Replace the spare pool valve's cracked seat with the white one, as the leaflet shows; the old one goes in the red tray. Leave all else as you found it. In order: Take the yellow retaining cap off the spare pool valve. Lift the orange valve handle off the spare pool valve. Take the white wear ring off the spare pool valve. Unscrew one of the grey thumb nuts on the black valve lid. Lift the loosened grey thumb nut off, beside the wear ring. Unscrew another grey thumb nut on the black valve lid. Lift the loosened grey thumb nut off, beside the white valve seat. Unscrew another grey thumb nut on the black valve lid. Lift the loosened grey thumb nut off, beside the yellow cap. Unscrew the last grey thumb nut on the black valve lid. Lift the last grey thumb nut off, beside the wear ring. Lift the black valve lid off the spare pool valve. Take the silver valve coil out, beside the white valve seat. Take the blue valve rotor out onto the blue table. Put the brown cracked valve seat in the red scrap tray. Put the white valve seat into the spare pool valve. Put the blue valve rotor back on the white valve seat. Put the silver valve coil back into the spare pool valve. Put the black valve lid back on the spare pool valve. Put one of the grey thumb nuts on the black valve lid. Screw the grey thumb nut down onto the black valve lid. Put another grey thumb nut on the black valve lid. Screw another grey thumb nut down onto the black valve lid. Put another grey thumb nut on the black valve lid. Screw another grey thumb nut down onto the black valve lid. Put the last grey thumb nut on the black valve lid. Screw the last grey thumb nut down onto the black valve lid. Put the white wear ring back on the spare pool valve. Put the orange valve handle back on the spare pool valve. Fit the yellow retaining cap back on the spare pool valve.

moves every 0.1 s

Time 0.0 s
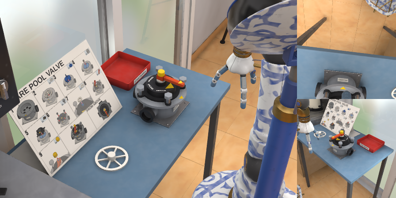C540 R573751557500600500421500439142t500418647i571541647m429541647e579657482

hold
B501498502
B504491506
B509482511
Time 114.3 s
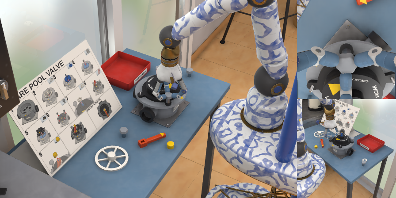C540 R517770569500600500403500524023t500480632i517510632m483509632e580657554

R500499499500443500500
R500499499500443500500
R500499500500443500500
R501499500500442500500e500500499
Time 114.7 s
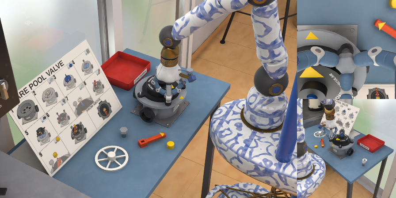C540 R517770569500600500418500442023t500480632i517510632m483509632e580657555

R501499500500442500500
R501499499501442500500
R501499500501443500500
R501499500500443500500
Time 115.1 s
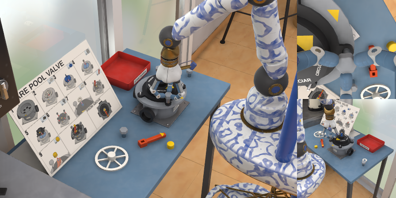C540 R517770569500600500493500400023t500480632i517510632m483509632e580657555

R501499500500443500500
R501499500500442500500
R500499500500442500500
R500499501500447500500
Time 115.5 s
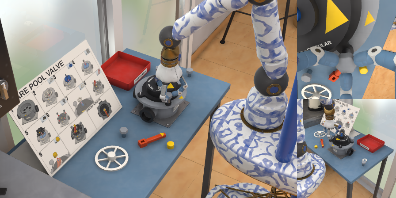C540 R517770569500600500571500430023t500480632i517509632m484509632e580657557

R500499501500466500500
hold
Rt500505497i493493495m507496495
Rt500506497i492493494m508496495
Rt500505498i493494496m507496496
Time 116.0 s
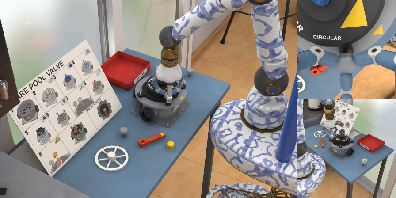C540 R517770569500600500589500454023t500480632i518509633m483509632e580657557

Rt500502499i497498499m503499499
R500500501500501500500t500499500i500501500m500501500
R500500501500502500500t500499500i501501500m499501500
R500500500500506500500t500498499i502501499m499501499
R500500500500525500500t500497499i502501499m498501499
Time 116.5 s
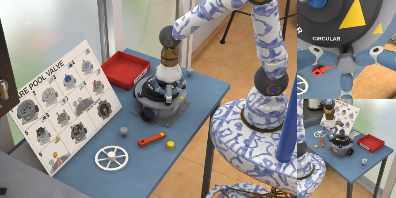C540 R517770569500600500584500446028t500478632i519511632m482511632e580657557

R500500500500547500500t500497500i503501500m497501500
R500500500500556500500m497501500
R500500500500559500500
R500500500500559500500i501501500m499501500
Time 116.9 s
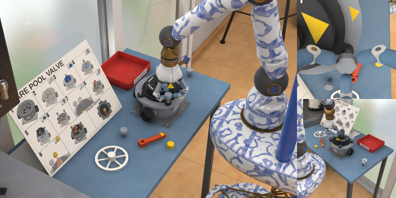C540 R517770569500600500515500401033t500475632i522512632m479512632e580657556

R500500500500559500500
R500500500500558500500
R500499500500558500500t500500501e499500494
R500499500500559500500
